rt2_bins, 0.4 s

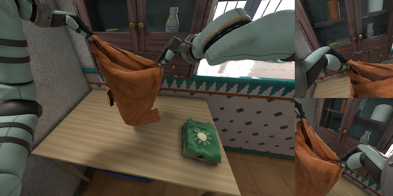R 505 37 1244, 24 56 -80, 92 14 37, 0, tips 13 37 104, 18 43 106, 3 39 106. L 533 290 1313, 26 -57 -78, -96 -15 -21, 0, tips 14 -35 105, 18 -44 106, 3 -38 105. Base. Head 10 33. Camera 143 17 1388, 76 14 -64, 17 -98 -2

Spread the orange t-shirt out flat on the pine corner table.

0 138 124 157 145 146 117 255 128 128 128 128 128 128 128 128 128 122 145 122 123 121 107 255 128 128 128 128 128 128 128 128 128 128 128 128 128 128
